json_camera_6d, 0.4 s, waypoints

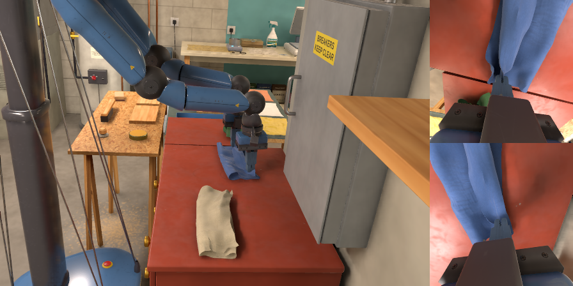R 118 80 1293, 0 92 40, 98 -7 16, 3. L 74 -1 1479, -6 91 40, -98 1 -17, 3. Base. Camera 1530, 6 -91 -40
{"right": {"position": [0.118, 0.080, 1.293], "rotation": [-0.173, -0.395, 0.902, 0.985, -0.067, 0.160], "gripper": 0.003}, "left": {"position": [0.074, -0.001, 1.479], "rotation": [0.162, 0.407, -0.899, -0.985, 0.008, -0.174], "gripper": 0.003}, "base": [0.000, 0.000, 0.000]}

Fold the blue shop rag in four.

{"right": {"position": [0.119, 0.080, 1.293], "rotation": [-0.173, -0.395, 0.902, 0.985, -0.067, 0.159], "gripper": 0.016}, "left": {"position": [0.074, 0.000, 1.480], "rotation": [0.163, 0.408, -0.898, -0.984, 0.006, -0.176], "gripper": 0.022}, "base": [0.000, 0.000, 0.000]}
